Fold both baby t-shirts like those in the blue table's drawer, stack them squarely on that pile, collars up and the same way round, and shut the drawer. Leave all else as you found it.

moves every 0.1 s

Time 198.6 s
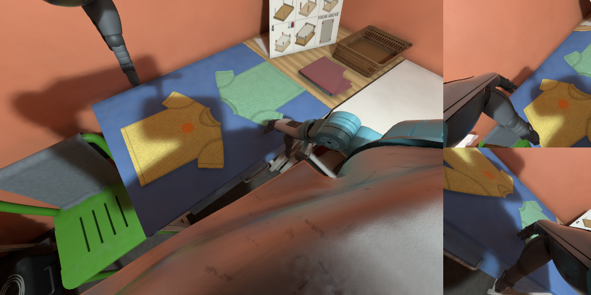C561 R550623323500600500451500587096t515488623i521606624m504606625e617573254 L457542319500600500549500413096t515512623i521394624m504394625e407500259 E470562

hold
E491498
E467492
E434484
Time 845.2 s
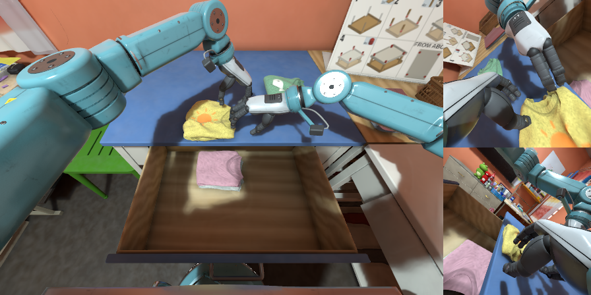C554 R517587331463593507409462517048t515515625i521579625m504579626e611552280 L508583355479598496404479484048t515484624i521421626m504421626e447535303 E500555

R488500501499499494500t500495500i500505500m500505500 L500502499501501498500t501505500i500495500m500495500
R476500502498498488500t500494500i500506500m500506500 L500504497501502497500e489502500
R470499503498498485500 L499506497500502496500e489503500
R473501502498498485500 L499507497500502496500t500502500
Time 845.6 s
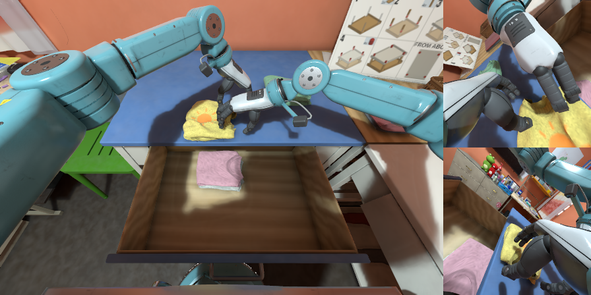C554 R508587332478598503404478515059t515510625i521584625m504584626e603547288 L509585354483599498402483486057t515489624i521417626m504417626e444536304 E500555

R483507501499499490500 L500512498
R493514500 L500518499
R500518500 L500521500
R501517500t501502500i500497500m500497500 L500521500t500498500i500502500m500502500
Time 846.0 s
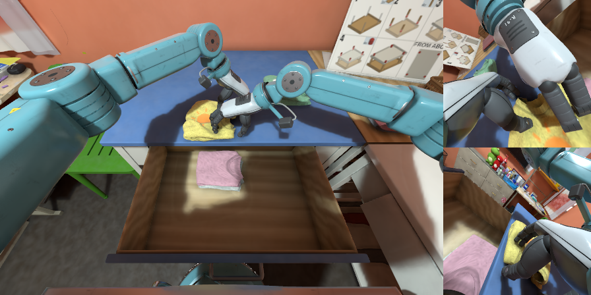C554 R505592332484599502402484515060t515510625i521584625m504584626e597546292 L508592354485599498402484487058t515490624i521417626m504417626e442540303 E500555

R499511500500500501500t501505500m500498500 L499513500t500495500i500503500
R498505500500500502500t500503500i500498500m500498500 L498505499500500501500t500497500i500502500m500502500
R497505500t500505500i500498500m500498500 L497503500t500496500i500503500m500502500
R497505500500499502500t501515499i499492499m500495499 L496503500499500502500t500488499i500509499m500505499
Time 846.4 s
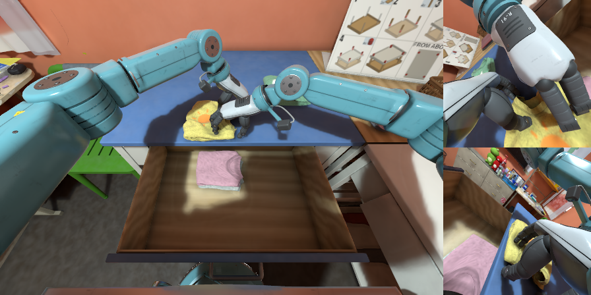C554 R505593333483599503403483515058t515508624i521581625m504582626e597548292 L508594354484599498402484486052t515486624i521417625m504419626e442542304 E500555

R496505500500499503500t502526496i499485498m500492498 L496503500499500503500t501478496i500516498m500508498
R496505501500500504500t502531495i499484498m500491498 L496503500t502475494i500520497m500510498
R496504501501500504500t503530492i500483496m501488498 L496502500500500503500t502478494i500517497m500510498
R497500500501500503500t501514497i500489498m501490499 L497500500500500503500t501487497m500508499
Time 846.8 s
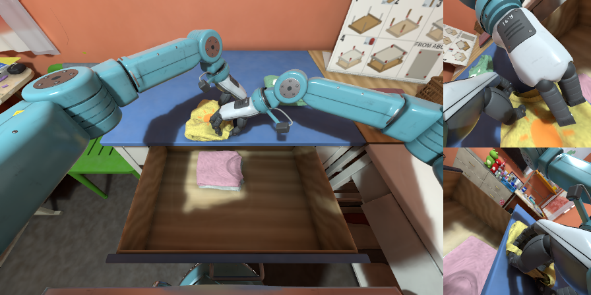C554 R503594333479598503403479514010t517541619i521562622m504570623e597550292 L506594353481598497403480486010t517460619i521439622m504431623e442542303 E500555

R498500500501500503500t500502501i500496500m500493500 L498499500500500503500t500497500i500504500m500506500
R498500500500500503500t499495503i500499501 L498500500499500503500t499503502i500500501m500503501
R498501500500500504500t499494503i500500501m500498501 L498501500499500503500t499505502i500499501m500502501
R497501501500500504500t499495502 L498501500500500503500t499505502i500499501
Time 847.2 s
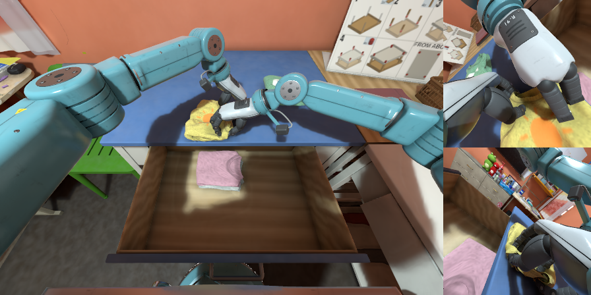C554 R502594333474597504404474514011t516537622i521561624m504565624e597551291 L506594353477597497404476487010t517462621i521439624m504435624e444541303 E500555

R498501501501500504500t500495501i500502501 L497500500500500504500t499506502i500498501m500500501
R498501501501500504500t499493502i501504501m500501501 L497500499499500504500t499508503i500497502
R498501500501500505500t499493502i501504501m500501501 L498501500499500505500t499503502i500498501
R498502500501500506500t499497502i500500501m500500501 L498502500499500506500t500495499i500503499m500502499
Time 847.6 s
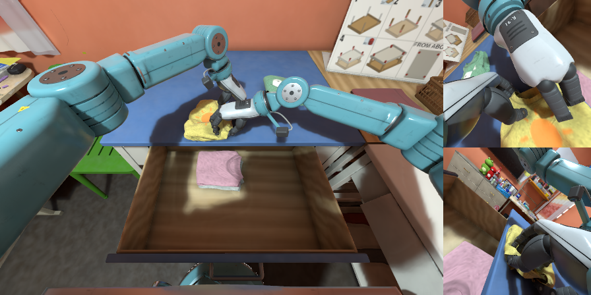C554 R501594333468595505406468514018t516532623i521564625m504565625e598554290 L505594353471596496405470487018t515468624i521436625m504435625e446539304 E500555

R498503500501500507500t499501500i500499500 L497503500499500507500t501484495i500509497m500505498
R497504501501500508500t501513497i499491498m500496499 L497503500499501507500t502481493i500512496m500507498
Rt502523492i499486495m500492497e501507497 Lt501487495m500505499
Lt501491497
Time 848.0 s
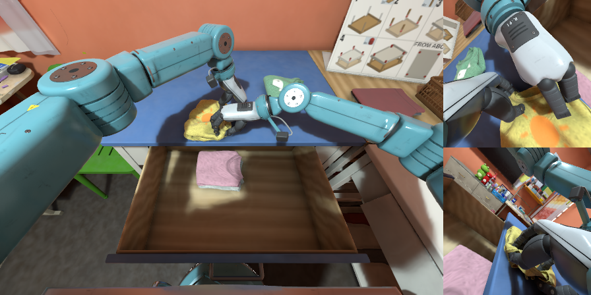C554 R500594333461592506409460513003t516541621i520558624m504561624e599558288 L504594353464593495408464488003t516459621i521442623m504440623e451538303 E500555

R499501500t501511496i500493498m500496499 Lt501493498i499506499
Rt501512496i500491497m500496499 Lt501490496i499508498m500503499
Rt503522489i500484493m500492497 Lt502479490i499515494m500507497
Rt503524488i499482492m500490496 Lt503476488i499517493m500508497
Lt503476488i499518492
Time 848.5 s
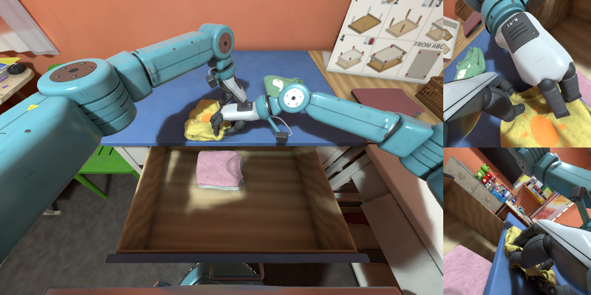C554 R500594333461592506409460513002t516542622i521558624m504560624e599557288 L504594353464593495408464488001t516458621i521442624m504442623e451538303 E500555

Rt503524487i498482492 Lt503475488m501507498
Ri500481492m501490496 Li499519492
R500500500 L499500500t503475487m501508497
R499494500499499498500t504524488 L498494501500500497500t503474487i500520492
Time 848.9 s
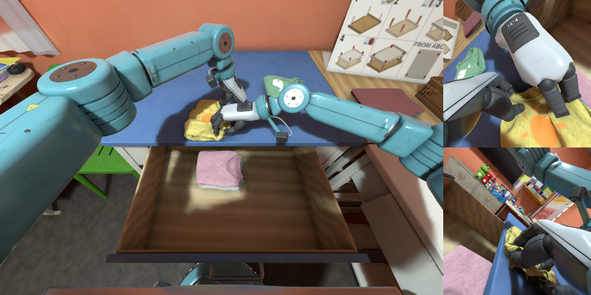C554 R500594333461592506409460513001t517542622i523558624m504560624e599557288 L504594353464593495408464488001t515458622i518442624m504443624e451538303 E500555

R498488500499498497500t502525487i497481492 L497488501501500493500t504474487
R498484499500498496500m500489496 L497483501501501491500
R498484499500498496500t502526487 L498484501501501491500t503473486i498521491m500509496
R499489499i498480491 L499490501501501494500
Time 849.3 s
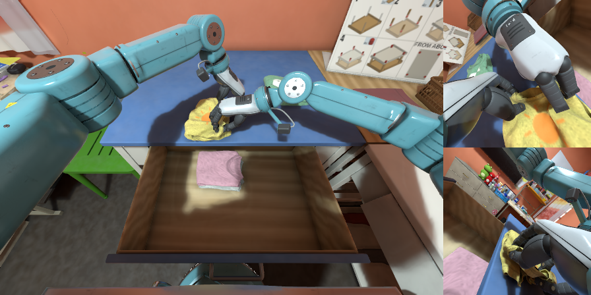C554 R500589333465594505407465511001t516542622i522557624m504558624e598553290 L503588353474597497404474489000t516458622i520442625m504443624e443537304 E500555

R499496500499499499500
Rt503527486m501490495
Ri500479491 L501500500
hold
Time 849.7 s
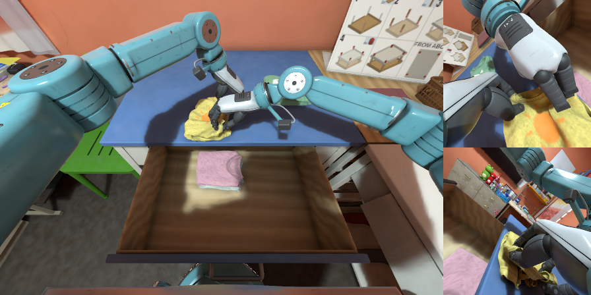C554 R499588332466594503407466511001t516542622i521557625m505558625e597552290 L503588353476597497404476489000t515458622i516442625m504444623e442538304 E500555

R501502499500502498500m500489495 L500501500
R503506498500506496500 L500505501
R504508497499509494500t502528486 L499508502e502500500
R505509497499510493500 L500509502
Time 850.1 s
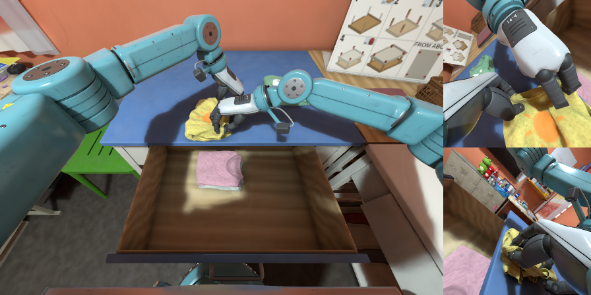C554 R501590332471596505406470517001t517541622i525556625m505558625e599550290 L503589354476597497404476489000t515458622i516442625m504444623e442538304 E500555

R504507498499508493500t502526488i495483492m500490496 L500506502
R503504498498506494500t500513495i496491496m500494498e499488503
R502501499498505495500t499495501i498503500m500502500
R501500499499505495500t500486502i501509501m500507500 Lt504473486
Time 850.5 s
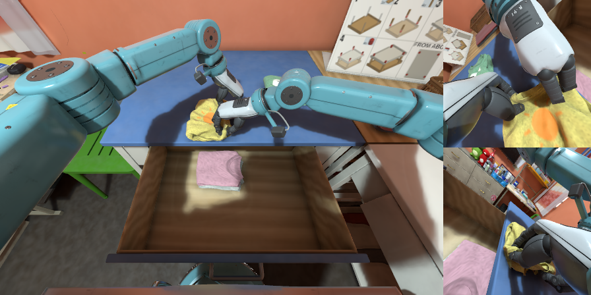C554 R502592331480598506406479527003t515540623i521558625m504559626e599545291 L503591354476597497404476489000t515458622i516442625m504444623e443538304 E500555

R501500499499505495500t500489502i500506501m500504500
R501500499498505495500t500486501i500509500m500508500
R502500500498505496500t500496500i500503500m500503500
R502500501499505496500t500493500i500507500m500507500
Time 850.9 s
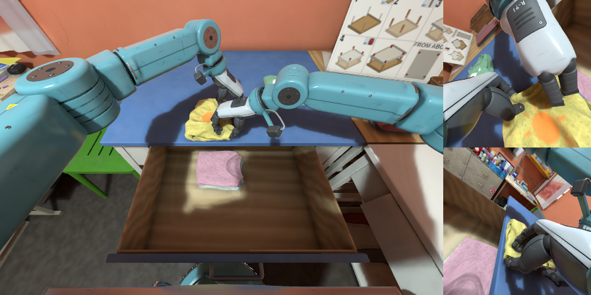C554 R503592331487599505407486535026t515526625i521567625m504567625e598543292 L503591354476597497404476489000t515458622i516442625m504444623e443538304 E500555

R502500502499505496500t500491500i500510500m500510500
R502500503498505495500t500487500i500513500m500513500
R502502502i500509500
R501505501
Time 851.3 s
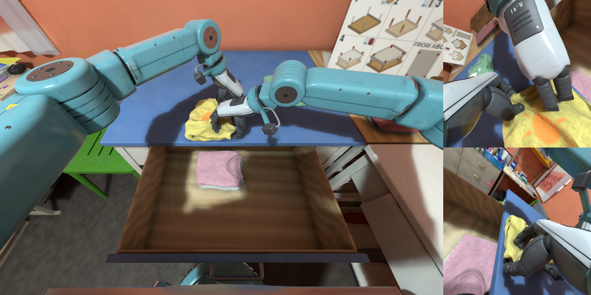C554 R504592332493600503409492541050t515515625i521579626m504579625e596541293 L503591354476597497404476489000t515458622i516442625m504444623e443538304 E500555

R500508500
R500509500
R499508500t500502500i500498500m500498500
R499506500
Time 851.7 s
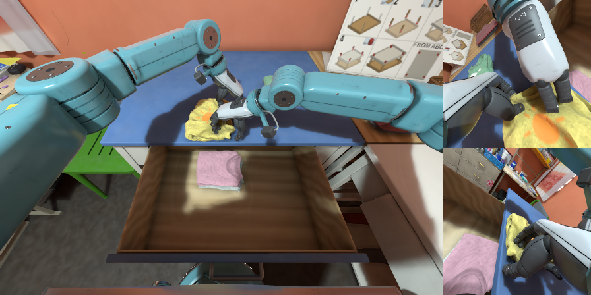C554 R504594332492600504409491541052t515513625i521580625m504579625e596542293 L503591354476597498404476489000t515458622i516442625m504444623e443539304 E500555

R498506500i500499500m500501501
R498506501t501510499i500496499m500499500
R498506501500501500500t502520497i500491498m500496499
R498506501t502531494i500484497m500493499
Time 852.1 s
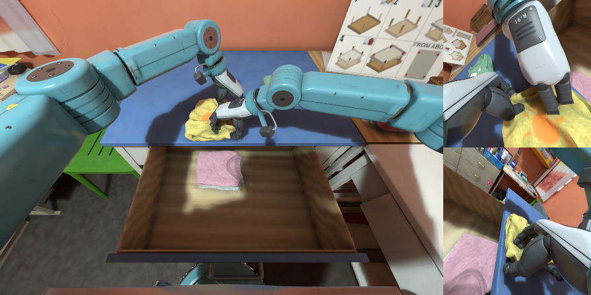C554 R503594333492600504409491541041t515520624i521575625m504576624e595543294 L503591354476597497404476489000t515458622i516442625m504444623e443539304 E500555

R498505500500500501500t502526493i499483497m500492499
R499504500t501517495i499486498m500491500
R499504501t500506499i500492499m500493500
R499504501500500500500t500498502i500497500
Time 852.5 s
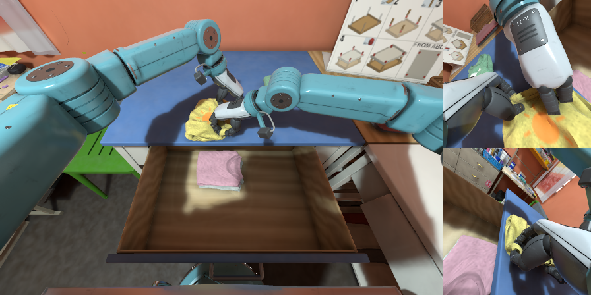C554 R502595333491599505409489541006t517543619i520561623m504567623e595543294 L503591354476597497404476489000t515458622i516442625m504444623e443538304 E500555

R500504501500500501500t500497502m500497501
R500504500t499495502i500500501
R500504501500500501500t499495502i500502501
R499504501t499495502m500499501
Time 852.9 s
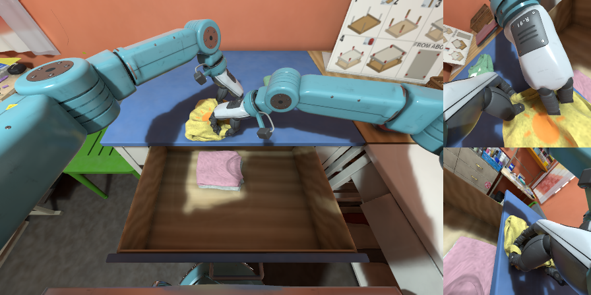C554 R501595333489599506410487541010t516537622i520559623m504565623e595544294 L503591354476597498404476489000t515458622i516442625m504444623e443538304 E500555

R499504501500500501500t500501501i500500501m500498501
R499504501500500501500t501504499i500498500m500498501
R499504501500500502500t501513496i500494498m500496500
R499504501500500502500t501514495i500493498m500495500
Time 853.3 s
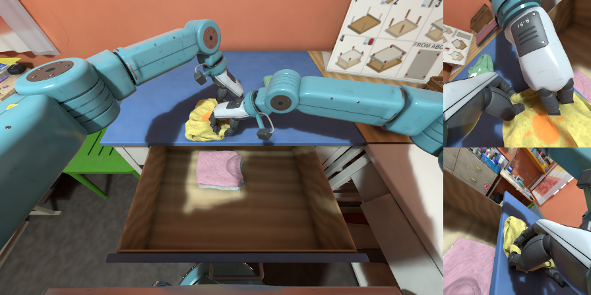C554 R501595334486599507410485540005t516539622i520557623m504561623e595545293 L503591354476597497404476489000t515458622i516442625m504444623e443539304 E500555

R499504501t501510497i500495499m500497500
R500504500500501500500t501507498i500496499
Rt501504499i500497500m500499501
Rt500502500i500499500m500500501
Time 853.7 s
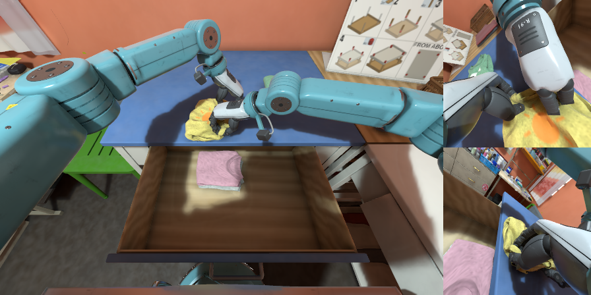C554 R500595334485599507410483541004t516540622i521557624m504560623e596545293 L503591354476597497404476489000t515458622i516442625m504444623e443539304 E500555

Rt501510497i500494498m500497500
Rt503522490i499486494m500493497
Rt503527487i499483493m500491497
Ri499483492
Rt504526487i500482492m501493498
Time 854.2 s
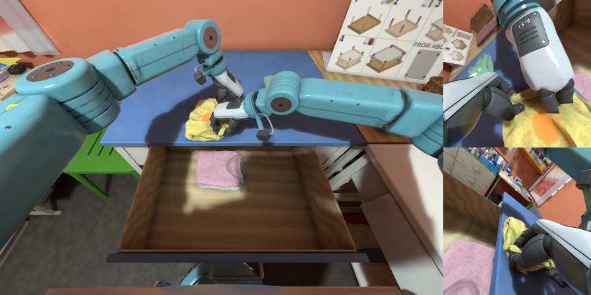C554 R500595334485599507410483541001t515541622i519557624m504556623e596545293 L503591354476597498404476489000t515458622i516442625m504444623e443539304 E500555

Rt504527486i500481492m501493498
R501501500500497501500 L500499500
R501495498501492504500m500492497 L500496500
R502488497502489507500t503528486i498481491e508498496 L500493500
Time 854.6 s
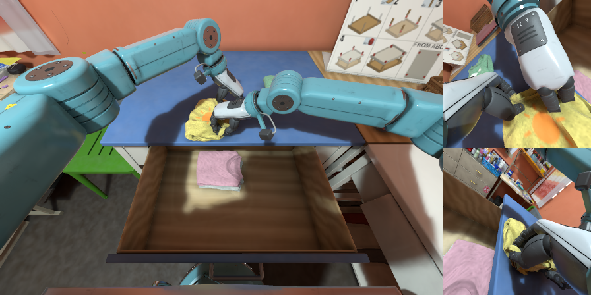C554 R500594333482598507409481536000t516541623i521556624m504555623e597545293 L503590354476597497404476489000t515458622i516442625m504444623e443538304 E500555

R502484497502488508500i498480491 L500492500
R501486498502491506500t503529486m501492497 L500493500
R500493499501495503500
R500498499t502529485
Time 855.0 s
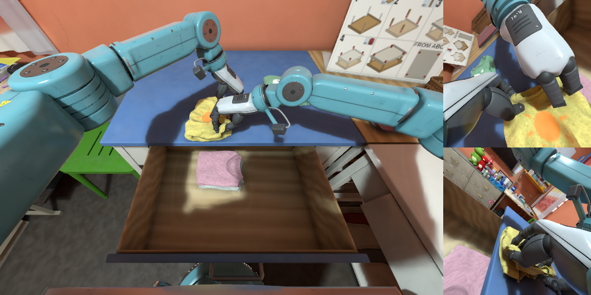C554 R500588332473596507407472524000t518541623i526556625m505555624e599545291 L503588354476597497404476489000t515458622i516442625m504444623e443537304 E500555

Ri494480491m500491496
hold
Ri495479490
Rt503530485i497478490
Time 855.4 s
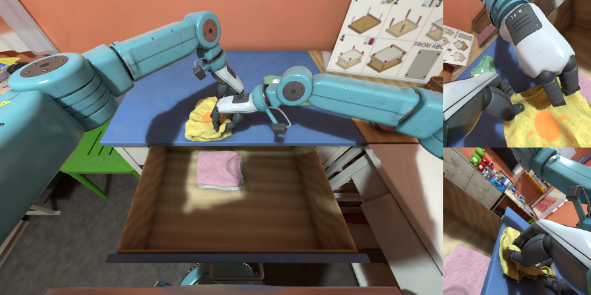C554 R500588332473596507407472524000t516541623i522556625m504553624e599545291 L503588354476597497404476489000t515458622i516442625m504444623e443537304 E500555

R500501501
R500505502499501497500 L500503501500500499500
R500509502498501494500i498477489m501491496 L500506501500500498500
R500510503498502492500t504531484 L499508501500500497500
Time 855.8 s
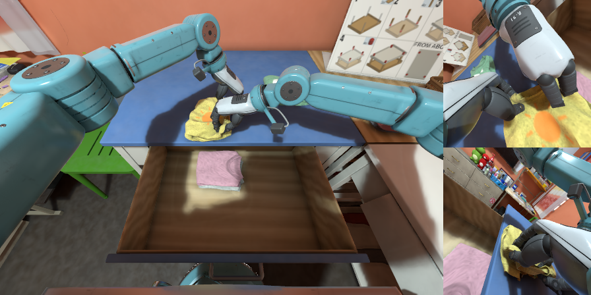C554 R501590333477597506406476525000t516541623i522556625m504554624e598545292 L503589354477597497403477489000t515458622i516442625m504444623e442538304 E500555

R500511503498502492500 L499507501501500496500
R500511504498502492500 L500507500501500496500
R500510503498501492500 L500507500500500497500
R500507498 L501505496
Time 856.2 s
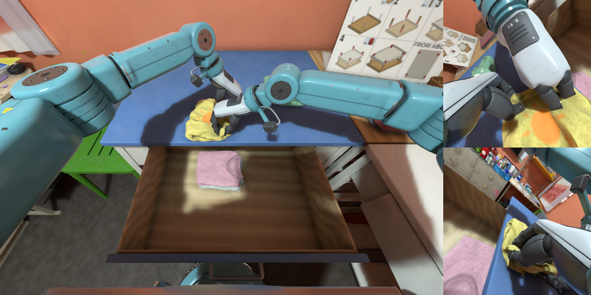C554 R501594334488599503405487528000t517541624i523556625m505553624e593543295 L503592355482598498402482489000t515458622i516442625m504444623e440541304 E500555

R501505492 L502503492
R502505489 L502501489
R502504487 L502500489
R501504487499500499500 L502500488
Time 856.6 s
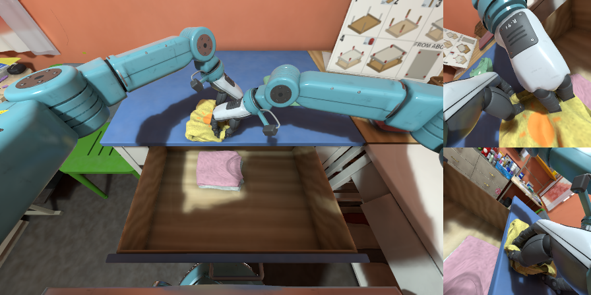C554 R501594331489599504405489528000t517541624i523556625m505553624e595543294 L504592351482598498402482489000t515457622i516442625m504444623e436541303 E500555

R501504487 L502501488
R502502486500502501500e508497496 L502500489
R502501486500504503500 L502500489
R502500487501505505500 L502499489
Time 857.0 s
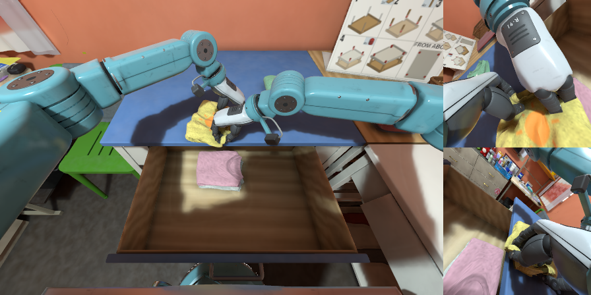C554 R502594326488599505406487531000t517541624i523556625m505554624e597542293 L505592346482598498402482489000t515457622i516442625m504444623e433542303 E500555

R501499488501504505500 L502500490
R501498492
R500499496500501501500 L500500498
hold
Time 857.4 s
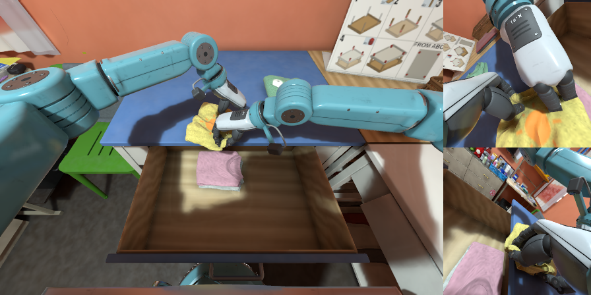C554 R502594323484598506408483534000t517541624i523556625m505554624e601543290 L505592343482598498402482489000t515457622i516442625m504444623e432542303 E500555

hold
hold
R501496503500499501500 L500497504500500501500
R501492507500498502500 L500494509e508492502
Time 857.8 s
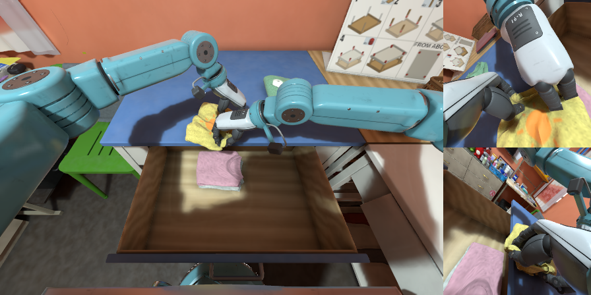C554 R502593323483598506408482533000t517541624i523556625m505554624e601543290 L505591344482598498402482489000t515457622i516442625m504444623e432541303 E500555

R502490509501498502500 L500492511500500502500
R502492509501498502500 L499494511500500502500
R502496510501498503500 L499497511
R502500512501498503500 L500501512500500501500
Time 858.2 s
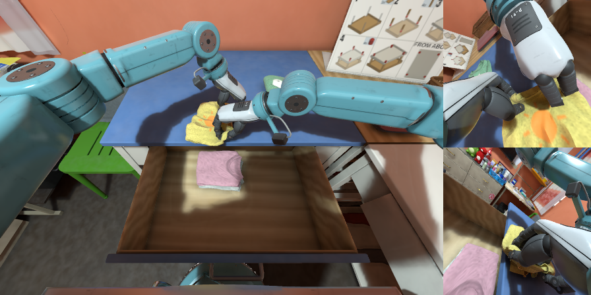C554 R502590327479598507407478530000t517541624i523556625m505554624e601542290 L505589349480598498403480489000t515458622i516442625m504444623e436539304 E500555

R502502513501497502500e499501501 L499503514
R502502512501497502500e498501501 L499503513
R502502507t501523490i497483493m500494497 L499502508
R502501501t499507497i497493497m499500499
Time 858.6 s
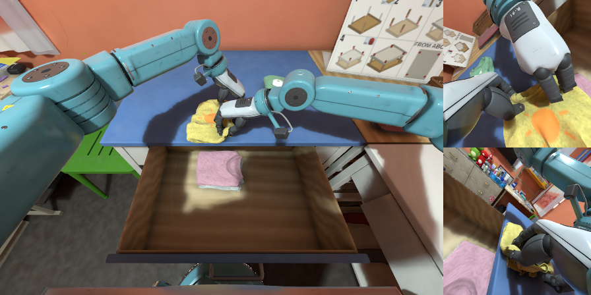C554 R503591331477597507407476527000t517541624i523556626m505554624e601543290 L504590353479598497403479489000t515458622i516442625m504444623e441539304 E500555

R503501499t498491501i498506500m499509501
R503501499t498495501i498501500m499504501
R504500499t499489501i499507500m500509501
R505499499500501500500t500495500i500503500m500502500
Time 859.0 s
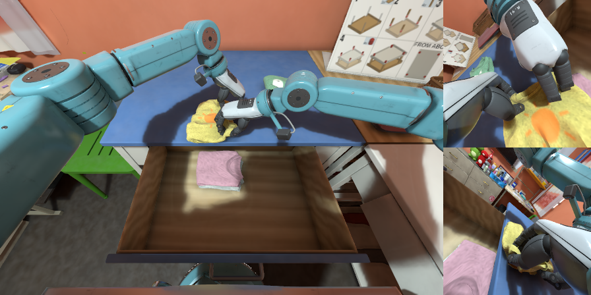C554 R505591330477597507407476527014t515532625i521561625m504562625e602543290 L504590353479598498403479489000t515458622i516442625m504444623e441539304 E500555

R510499495500504502500t500492500i500507500m500507500
R516499491501507504500t500490500i500510500m500510500
R520499488501509504500t500491500i500509500
R518498487502510504500t500499500i500501500m501500500
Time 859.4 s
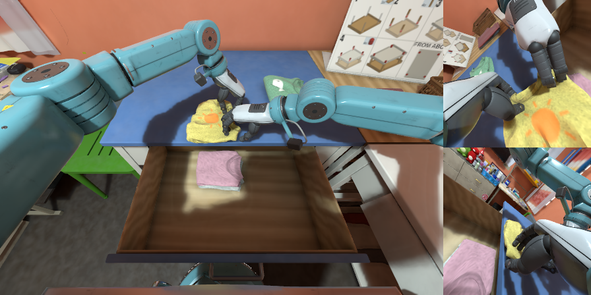C554 R511590327473596511411471536034t515523625i521571625m504571625e609543284 L504590353479598498403479489000t515458622i516442625m504444623e441539304 E500555

R510498484503512505500t500498500i500502500m500502500
R501497482503514506500t500492500i500508500m500507500
R496497482504515506500t500490500i500510500m500510500
R495496483505516506500m500507500
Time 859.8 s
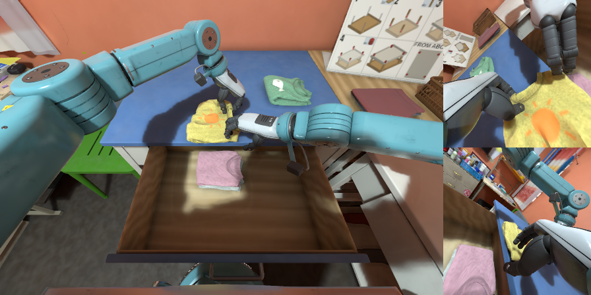C554 R511589320469593522423462551047t515516625i521578625m504578625e615550277 L504590353479598498403479489000t515458622i516442625m504444623e441539304 E500555

R496496483505516506500
R495496483505516506500
R495497483505516506500e492527495
R495497485504515506500e489525497
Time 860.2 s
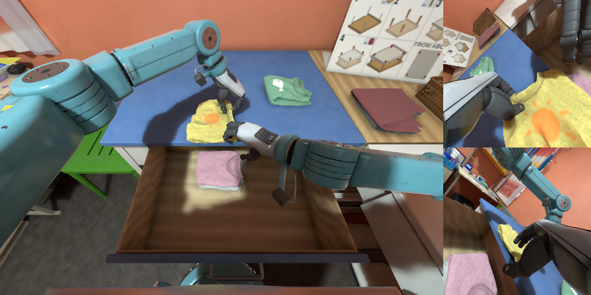C554 R510587313468588535440452564051t515514625i521580625m504580625e613562273 L504590353479598498403479489000t515458622i516442625m504444623e441539304 E500555

R497498491503509504500e491517498
hold
hold
hold
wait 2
